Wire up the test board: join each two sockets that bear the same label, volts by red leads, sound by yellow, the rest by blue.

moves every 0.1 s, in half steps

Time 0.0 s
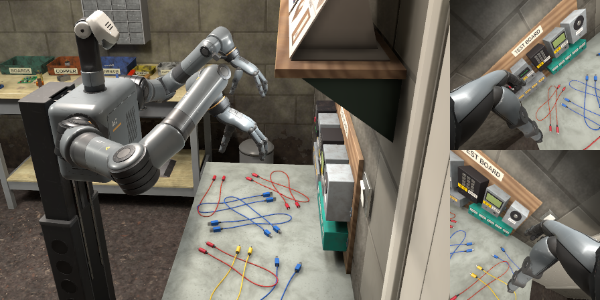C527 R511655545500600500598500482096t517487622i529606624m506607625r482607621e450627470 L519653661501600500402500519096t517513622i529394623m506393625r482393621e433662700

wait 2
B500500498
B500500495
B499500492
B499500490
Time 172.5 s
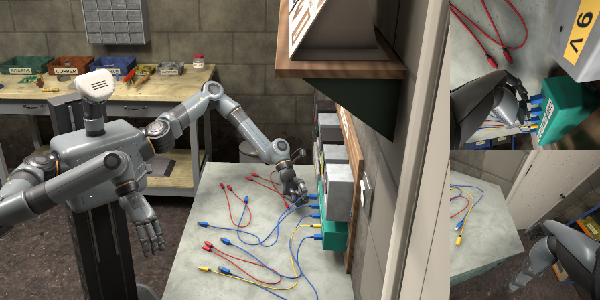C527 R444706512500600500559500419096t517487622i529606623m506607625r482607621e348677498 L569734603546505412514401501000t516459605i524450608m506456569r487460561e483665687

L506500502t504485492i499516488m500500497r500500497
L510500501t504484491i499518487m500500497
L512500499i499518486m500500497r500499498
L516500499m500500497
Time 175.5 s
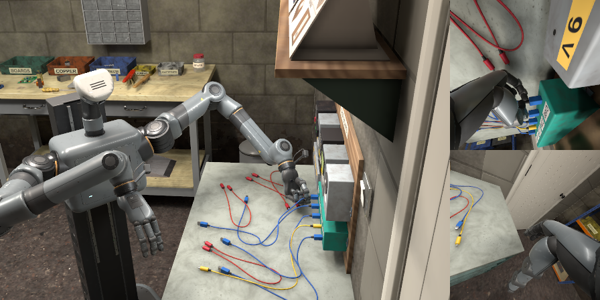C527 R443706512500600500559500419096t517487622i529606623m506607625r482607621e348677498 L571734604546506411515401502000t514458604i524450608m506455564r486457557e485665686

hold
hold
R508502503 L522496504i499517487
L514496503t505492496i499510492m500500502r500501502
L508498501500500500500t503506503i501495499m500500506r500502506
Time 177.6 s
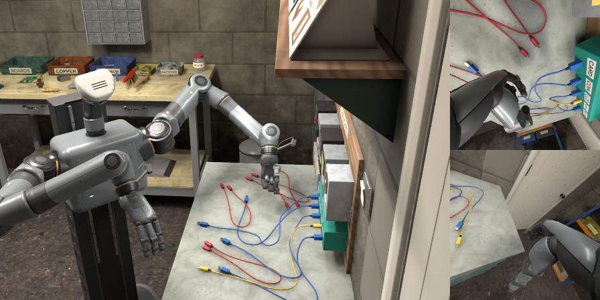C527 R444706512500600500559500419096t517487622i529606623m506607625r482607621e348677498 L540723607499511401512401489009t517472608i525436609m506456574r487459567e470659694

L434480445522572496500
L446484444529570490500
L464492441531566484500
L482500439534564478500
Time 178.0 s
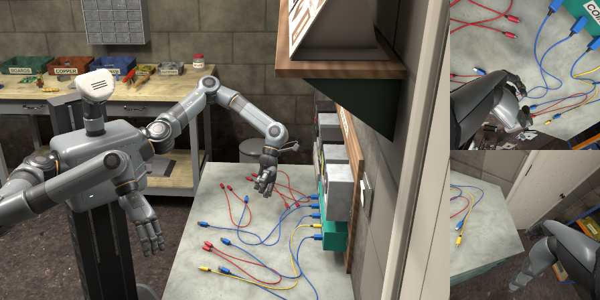C527 R444706512500600500559500419096t517487622i529606623m506607625r482607621e348677498 L529721597459531414495405468009t517472608i526436609m506456575r487460567e481659686

L501504438534560472500
L515506437533556466500
L520512439529552458500
L520516441528548452500
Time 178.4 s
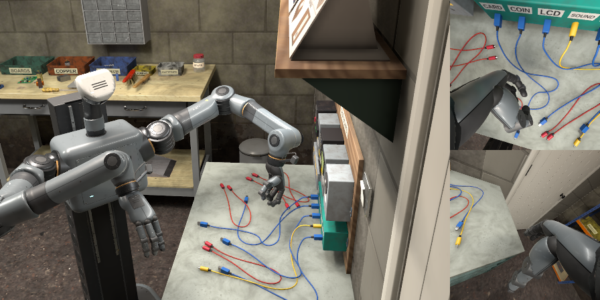C527 R444706512500600500559500419096t517487622i529606623m506607625r482607621e348677498 L531725583442565452451424457009t517472608i526436609m506456575r487460567e496664672

L518516447524546448500
L518516451518544445500
L513512463511536453500
L508508475507526464500
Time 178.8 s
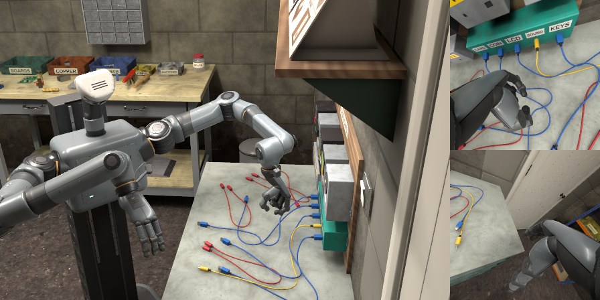C527 R444706512500600500559500419096t517487622i529606623m506607625r482607621e348677498 L535729575459588476417453469009t517472608i526436609m506456575r487460567e502667662

L503506486501514480500
L500502496501504492500
hold
L500500500
B500500501
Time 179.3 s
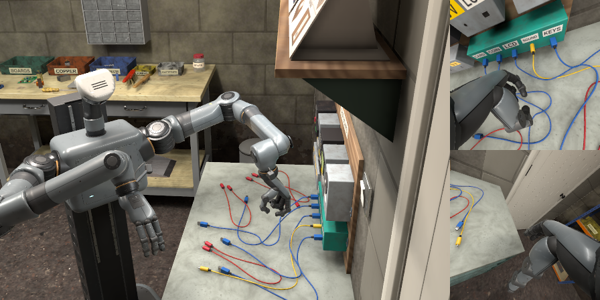C527 R444706512500600500559500419096t517487622i529606623m506607625r482607621e348677498 L535729574464591478413459471009t517472608i526436609m506456575r487460567e502667662

B500500509
B500500525
L502500504 B500500544
R504500504 B500500558
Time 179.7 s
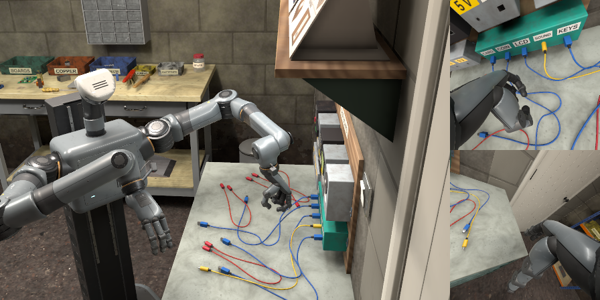C527 R450706516500600501564500423096t517487622i529606623m506607625r482607621e356677496 L538729584466591476415459466009t517472608i526436609m506456575r487460567e499667669

B500500565
R502498502 L500500504 B500500567
B500500564
R498500500 B500500555
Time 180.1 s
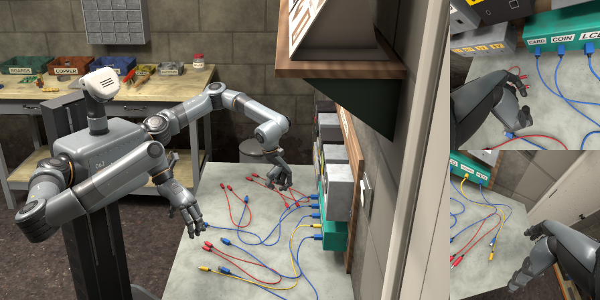C527 R470706533500600500578500438096t517487622i529606623m506607625r482607621e381677494 L542729617471591470424459450009t517472608i526436609m506456575r487460567e487667692

B500500542
L500500498 B500500525
R498500496
R496500494 L499498492
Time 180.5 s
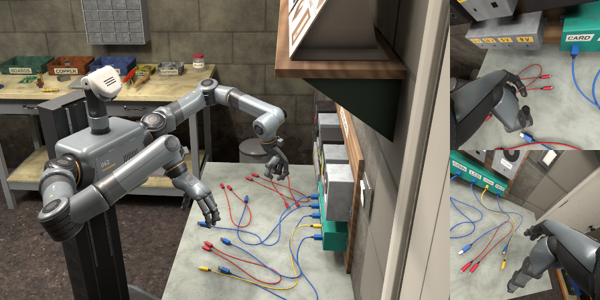C527 R478706542500600500583500445096t517487622i529606623m506607625r482607621e393677495 L542729632474591467429459443009t517472608i526436609m506456575r487460567e480667702

L498498494
hold
hold
hold
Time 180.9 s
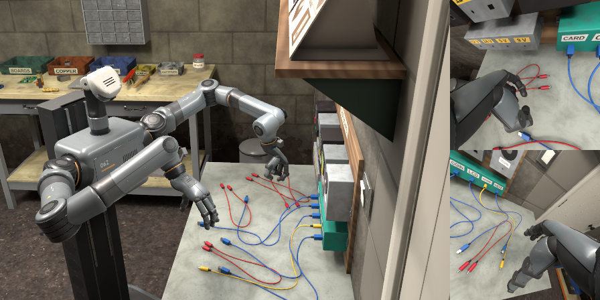C527 R477706540500600500583500444096t517487622i529606623m506607625r482607621e392677495 L542729630474591467428459444009t517472608i526436609m506456575r487460567e481667701

hold
hold
L504504494505508488500
L513508489510518473500
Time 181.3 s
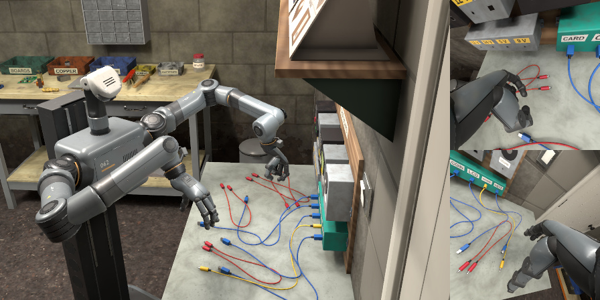C527 R477706540500600500583500444096t517487622i529606623m506607625r482607621e392677495 L543730629476592469426462445009t517472608i526436609m506456575r487460567e481667701

L517516483515526457500
L519526481516530447500
L521548484514530443500
L523564488510526447500
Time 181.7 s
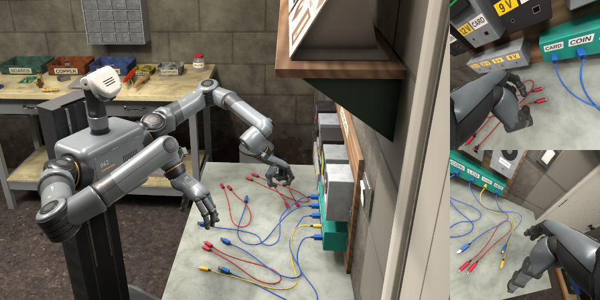C527 R477706540500600500583500445096t517487622i529606623m506607625r482607621e392677495 L548736626506598482408499460009t517472608i526436609m506456575r487460567e481667701

L521568493504516466500
L520560499499506486500
L512538501
hold
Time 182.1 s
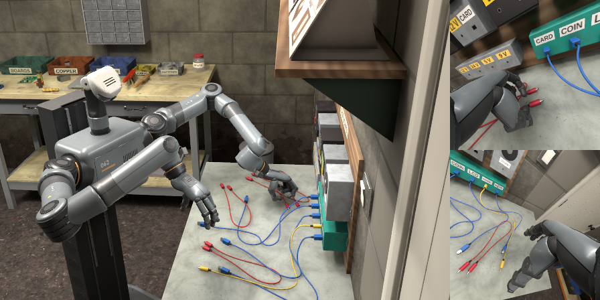C527 R477706540500600500583500445096t517487622i529606623m506607625r482607621e392677495 L553747626520596482407513467009t517472608i526436609m506456575r487460567e483671700

hold
hold
L502506496500498502500
L504512494500498504500
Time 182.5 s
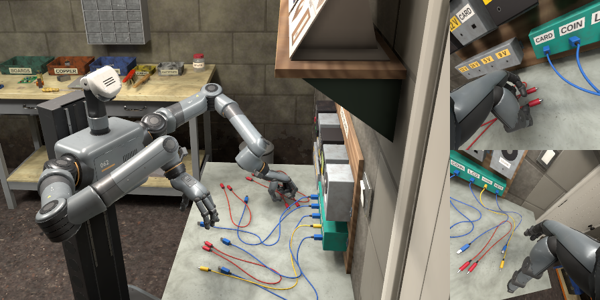C527 R477706541500600500583500445096t517487622i529606623m506607625r482607621e392677495 L553748625520596482407513466009t517472608i526436609m506456575r487460567e484671699

L504516494500496506500
L504514494500496506500
L505514492500496506500
L504512494500498506500
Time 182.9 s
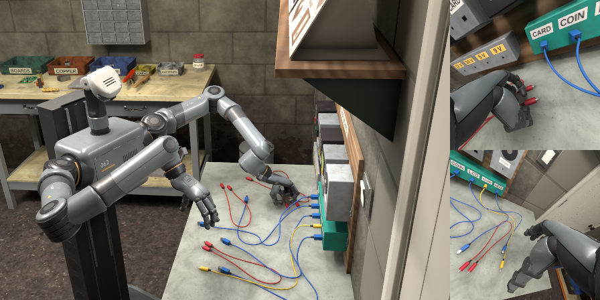C527 R477706540500600500583500445096t517487622i529606623m506607625r482607621e392677495 L554752624516597482407509464009t517472608i526436609m506456575r487460567e486673697

L502508496
hold
hold
L500498502500498500500
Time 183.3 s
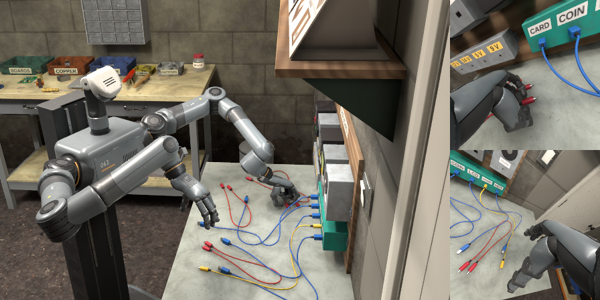C527 R477706540500600500583500445096t517487622i529606623m506607625r482607621e392677495 L554753623514597482407507463009t517472608i526436609m506456575r487460567e487674696

hold
L500500500
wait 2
L498502500
L498506498498502500500
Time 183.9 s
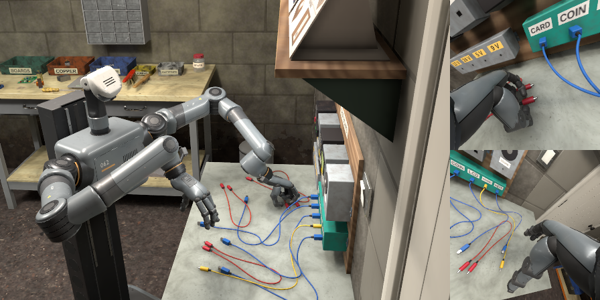C527 R477706540500600500583500445096t517487622i529606623m506607625r482607621e392677495 L554753623514597482407507463009t517472608i526436609m506456575r487460567e487674696

L498510498
L500510498
L500508500
L500500500
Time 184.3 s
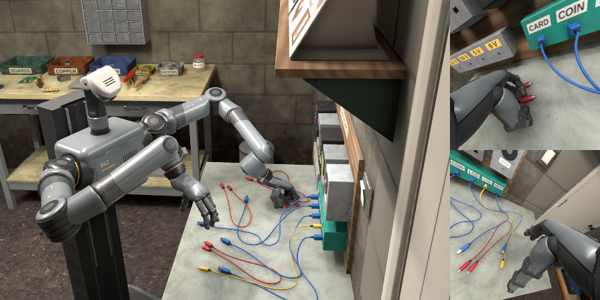C527 R477706540500600500583500445096t517487622i529606623m506607625r482607621e392677495 L554755623514597481407507464009t518471607i526436609m506456575r487460567e487675696

hold
hold
hold
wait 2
L492500499500500504500
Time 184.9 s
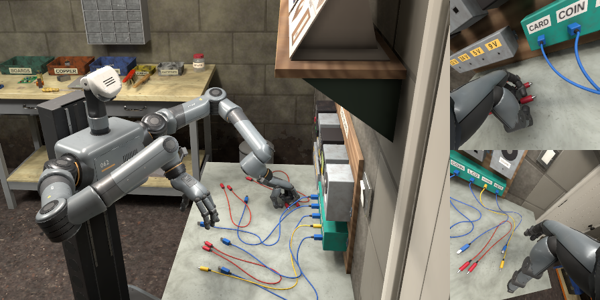C527 R477706540500600500583500445096t517487622i529606623m506607625r482607621e392677495 L554755623514597481407506463009t518472608i526436609m506456575r487460567e487675696

L484500499499500508500
L482500497497500512500
L484500497497500516500
L494500500497500512500
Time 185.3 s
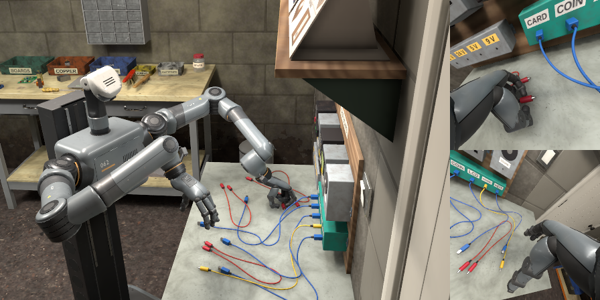C527 R477706540500600500583500445096t517487622i529606623m506607625r482607621e392677495 L550755623505598480407497463009t518472608i526436609m506456575r487460567e486674697

L502500500
hold
L500500500
hold
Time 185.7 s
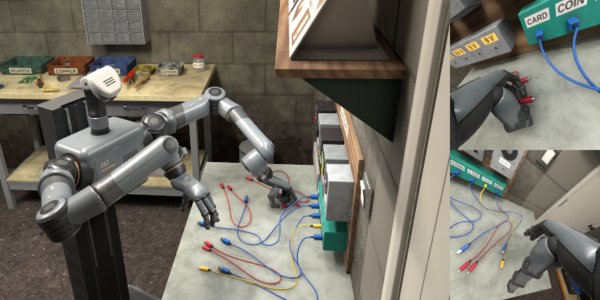C527 R477706540500600500583500445096t517487622i529606623m506607625r482607621e392677495 L550755623504598479407496463009t518472608i526436609m506456575r487460567e486674697

hold
L502500502500504500500
L504500504500512500500
L504498504500516500500
L504498504500518500500
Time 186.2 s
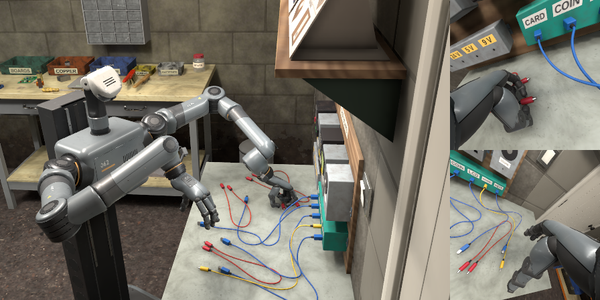C527 R477706540500600500583500445096t517487622i529606623m506607625r482607621e392677495 L551755623503598479405496469009t518472608i526436609m506456575r487460567e485674698

L504502504500516500500
L502506504
L502508500
L500500500
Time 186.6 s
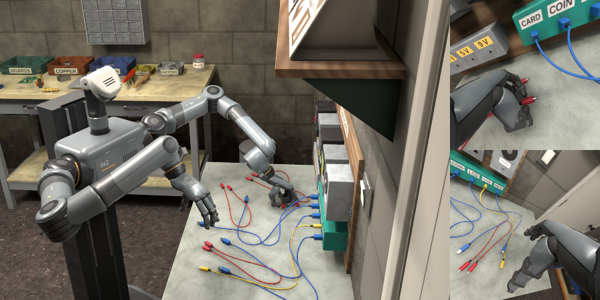C527 R477706540500600500583500445096t517487622i529606623m506607625r482607621e392677495 L551755624501598479403496477009t518472607i525436609m506456575r487460567e485673699

hold
hold
hold
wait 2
Lt500497500i500502500
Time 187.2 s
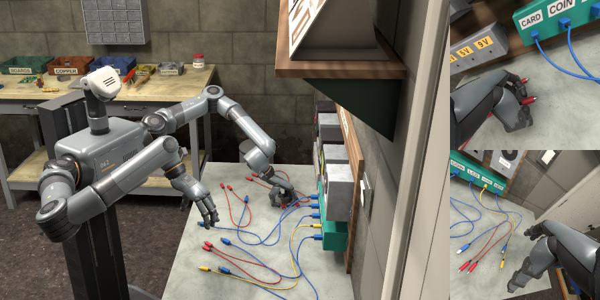C527 R477706540500600500583500445096t517487622i529606623m506607625r482607621e392677495 L551755624501598479403496477009t518472608i526436609m506456575r487460567e485673699

Lt500495500i500505500
hold
Li500505500
Lt500498500i500505500
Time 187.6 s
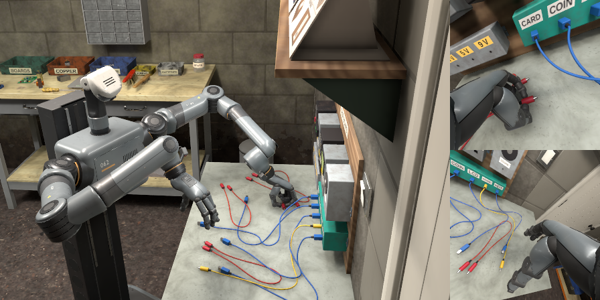C527 R477706540500600500583500445096t517487622i529606623m506607625r482607621e392677495 L551755624501598479403496477002t518467608i525441609m506456575r487460567e485673699

Lt500500499i500502499
Lt501492496i499508495m500500498r500500498
Lt502485492i499514490m500500497r500500497
Lt503482490i499516489m500500497
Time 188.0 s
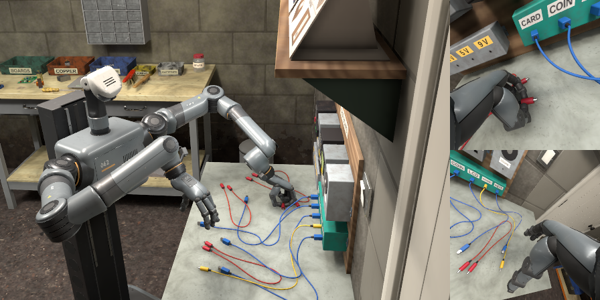C527 R477706540500600500583500445096t517487622i529606623m506607625r482607621e392677495 L551755624501598479403496477000t516466606i525444607m506456572r487459565e485673699

Lt504482491i499517490m500500497r500500497
Lm500500497r500500497
Lm500500497r500500497
Li499517489m500500497r500500497
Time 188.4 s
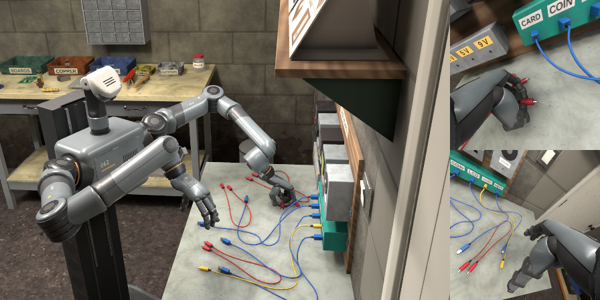C527 R477706540500600500583500445096t517487622i529606623m506607625r482607621e392677495 L551755624501598479403496477000t515465606i525445608m506456569r487459561e485673699

hold
Lm500500497r500499497
hold
hold
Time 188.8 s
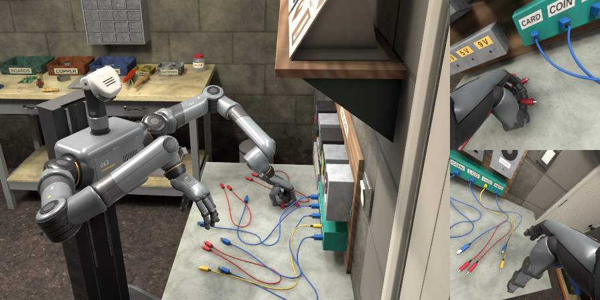C527 R477706540500600500583500445096t517487622i529606623m506607625r482607621e392677495 L551755624501598479403496477000t515465606i525445608m506456565r487459558e485673699

Lt513483491m500500498r500500499
hold
Lt512483491
Lt510482491i499517488
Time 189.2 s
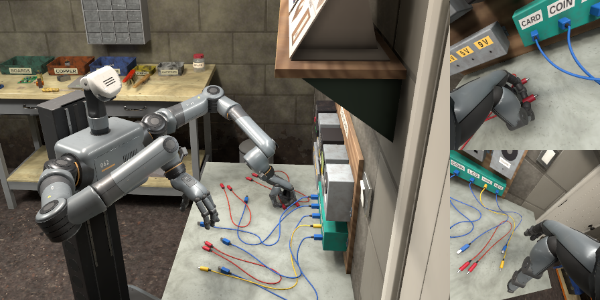C527 R477706540500600500583500445096t517487622i529606623m506607625r482607621e392677495 L551755624501598479403496477000t524466607i525444609m506456564r487459557e485673699

Lt507482490
Lt502482491
hold
L500500500
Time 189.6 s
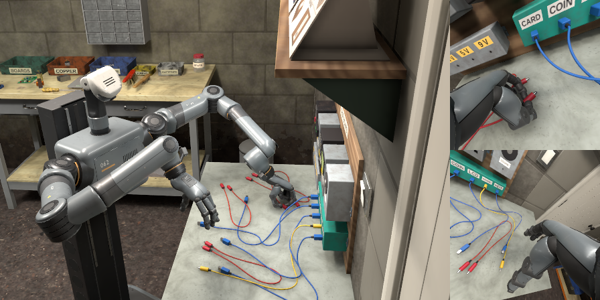C527 R477706540500600500583500445096t517487622i529606623m506607625r482607621e392677495 L551755624501598479403496477000t527467607i525444609m506456564r487459557e485673699

hold
hold
L494470504
L489438511
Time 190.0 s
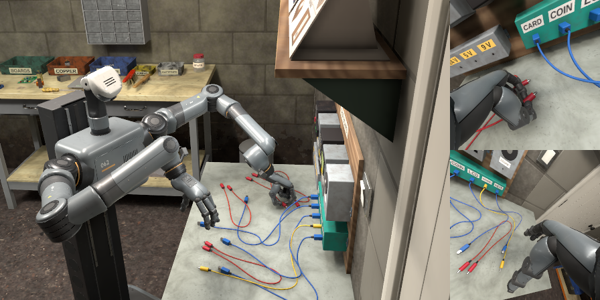C527 R477706540500600500583500445096t517487622i529606623m506607625r482607621e392677495 L551751624501598479403496477000t527467607i525444609m506456564r487459557e484672700

L490412531498500506500
L490396551493500514500
L491392570489500519500
L490396578487498519500
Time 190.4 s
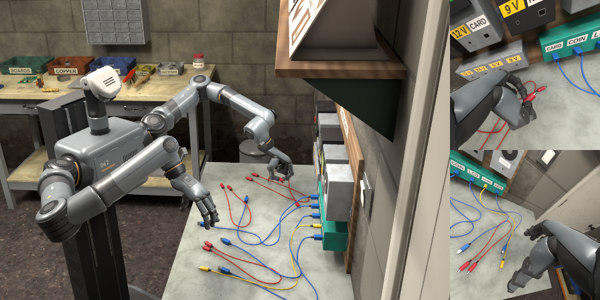C527 R477706540500600500583500445096t517487622i529606623m506607625r482607621e392677495 L548729636492596474404485477000t526467607i525444609m506456564r487459557e472664708

L491392570485496517500
L492384554481496513500
L496376532478494504500
L501372514476492496500
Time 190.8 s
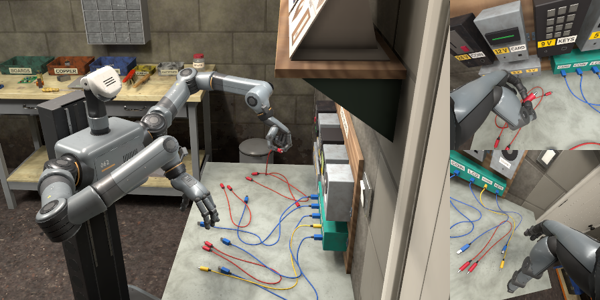C527 R477706541500600500583500445096t517487622i529606623m506607625r482607621e392677495 L546707645487591461406476476000t526467607i525444609m506456564r487459557e460659714

L504374500475492490500e477500510
L506374494473492486500
L504376494473494484500
L500374500473494482500
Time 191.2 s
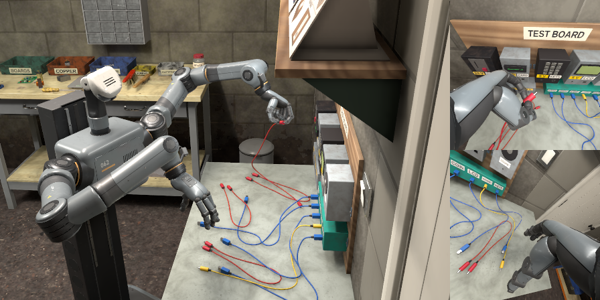C527 R477706540500600500583500445096t517487622i529606623m506607625r482607621e392677495 L548675644499581441405481475000t526467607i525444609m506456564r487459557e455658716

L489374507473496482500
L481376517475496480500
L476382524477496480500
L474386528477498480500e479510511
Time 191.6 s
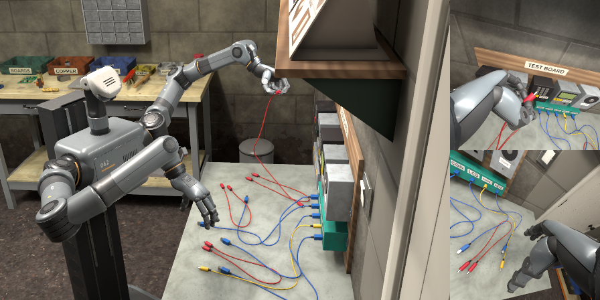C527 R477706540500600500583500445096t517487622i529606623m506607625r482607621e392677495 L545652647511570429404489475000t526467607i525444609m506456564r487459557e449658718

L474394524479498480500
L477406518481498483500
L481418515483500485500
L483426511485500485500
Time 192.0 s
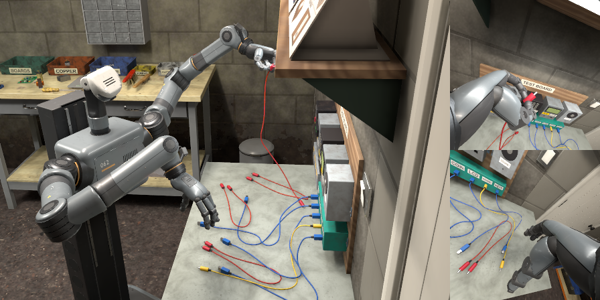C527 R477706540500600500583500445096t517487622i529606623m506607625r482607621e392677495 L539628652520555419403500475000t526467607i525444609m506456564r487459557e447659719

L485432511487500487500
L485434509487500487500
L485432509487500487500
L487426507487498489500
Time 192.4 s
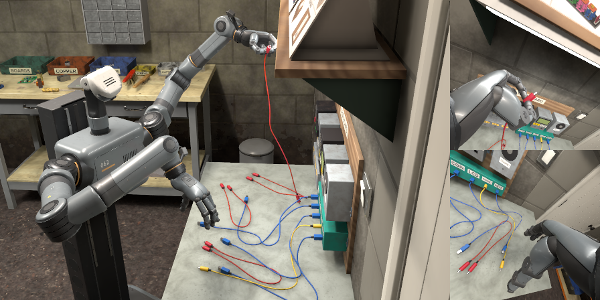C527 R477706540500600500583500445096t517487622i529606623m506607625r482607621e392677495 L536613654526545414403506475000t526467607i525444609m506456564r487459557e447659719

L489412507487498491500
L493406508486500493500
L498414506488500495500
L502430504492498497500
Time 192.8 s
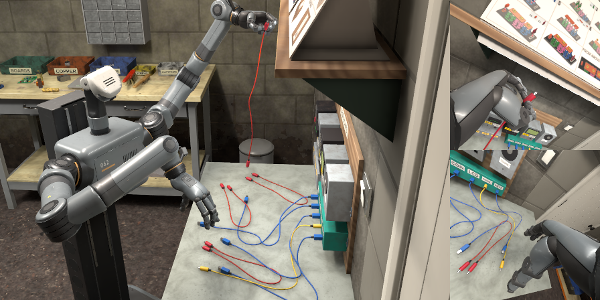C527 R477706540500600500583500445096t517487622i529606623m506607625r482607621e392677495 L535593656528536411404508473000t526467607i525444609m506456564r487459557e458657714

L502462502496498500500
L500488500498500500500
hold
hold
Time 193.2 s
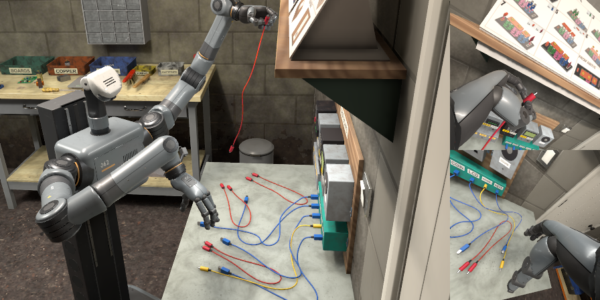C527 R477706540500600500583500445096t517487622i529606623m506607625r482607621e392677495 L535590656528535411404508473000t526467607i525444609m506456564r487459557e464656711

L500500500
hold
L502500498
L502500498
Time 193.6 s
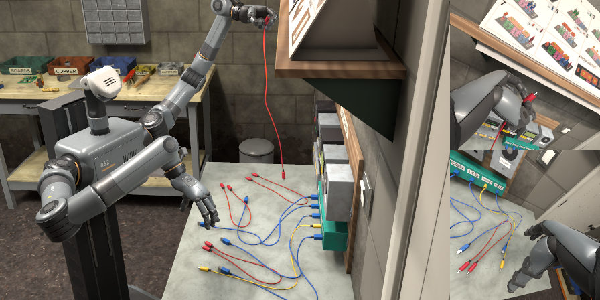C527 R477706540500600500583500445096t517487622i529606623m506607625r482607621e392677495 L535590656528535411404508473000t526467607i525444609m506456564r487459557e464656711

hold
hold
hold
hold
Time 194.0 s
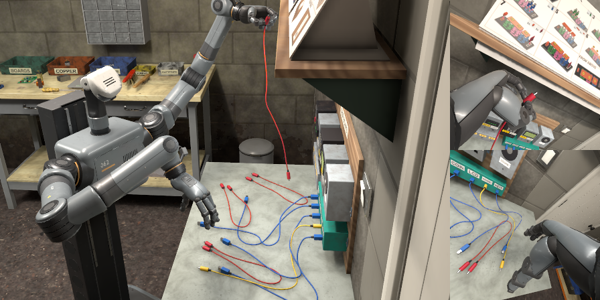C527 R477706540500600500583500445096t517487622i529606623m506607625r482607621e392677495 L536590656528535411404508473000t526467607i525444609m506456564r487459557e464656711

hold
hold
hold
hold
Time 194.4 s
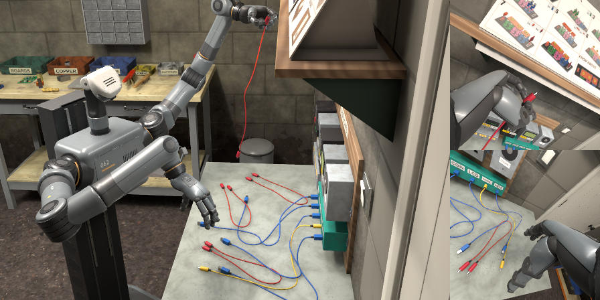C527 R477706540500600500583500445096t517487622i529606623m506607625r482607621e392677495 L535590656528535411404508473000t526467607i525444609m506456564r487459557e464656711

hold
hold
hold
hold
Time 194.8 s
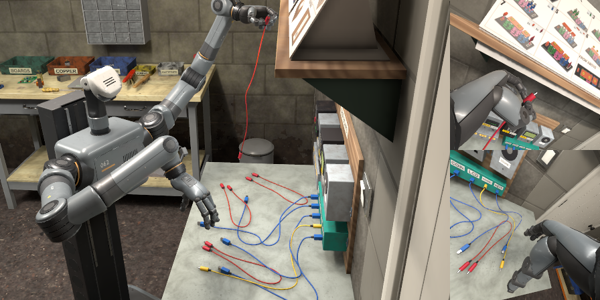C527 R477706540500600500583500445096t517487622i529606623m506607625r482607621e392677495 L535590656528535411404508473000t526467607i525444609m506456564r487459557e464656711

hold
L478504478492502503500
L453508454481506509500
L431512431473510516500e456506525
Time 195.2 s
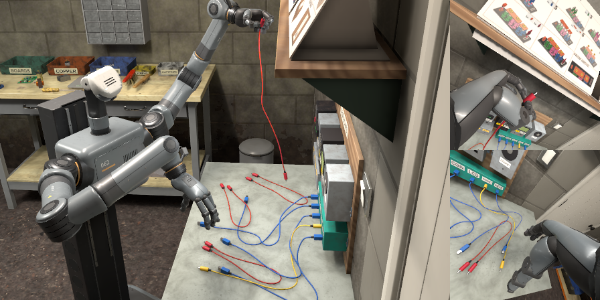C527 R477706540500600500583500445096t517487622i529606623m506607625r482607621e392677495 L529591649524528407403501475000t526467607i525444609m506456564r487459557e459656713

L416516416466512522500e458510523
L414524408464514527500
L420532408464514531500
L439544425470512532500
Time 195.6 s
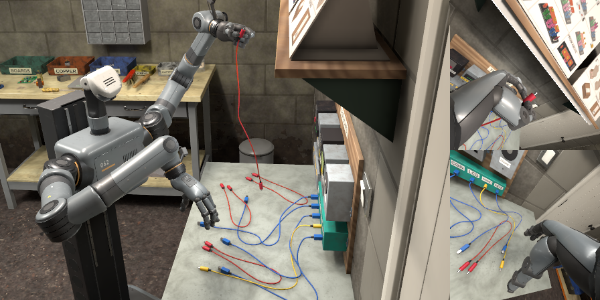C527 R477706540500600500583500445096t517487622i529606623m506607625r482607621e392677495 L511597629511506401404476488000t526467607i525444609m506456564r487459557e450658718

L458554445480508529500
L476552466490504521500
L489546479497502516500
L497540486501500512500
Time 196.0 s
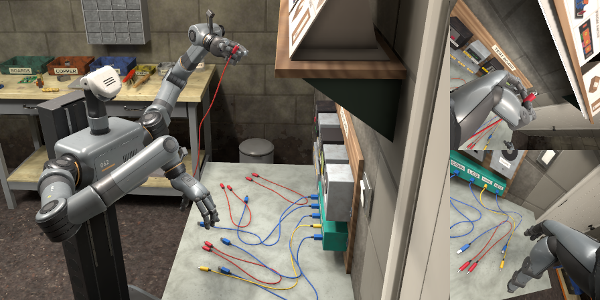C527 R477706540500600500583500445096t517487622i529606623m506607625r482607621e392677495 L506607622509500400408461492000t526467607i525444609m506456564r487459557e444660720

L501536488503500510500
L507540486505498510500
L511548481507498513500
L522564470511496519500
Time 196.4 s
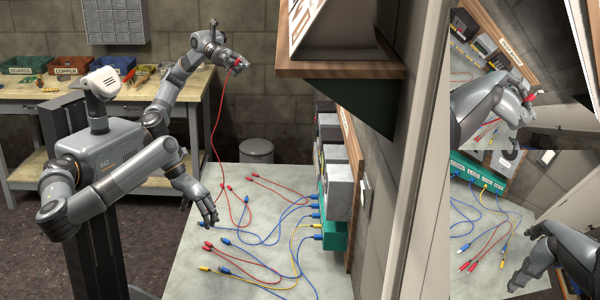C527 R477706541500600500583500445096t517487622i529606623m506607625r482607621e392677495 L508617619510505401413453489000t526467607i525444609m506456564r487459557e442660720

L533580454514494525500
L545584437516494527500
L556582422516492527500
L564578418518490523500
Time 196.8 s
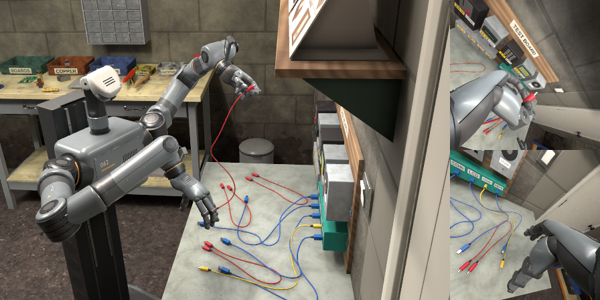C527 R477706540500600500583500445096t517487622i529606623m506607625r482607621e392677495 L519636604513520403424439478000t526467607i525444609m506456564r487459557e456656714

L572576423522488522500
L580580444527486518500e618528422
L585584468531482512500e583520430
L580584498535482509500e556516446
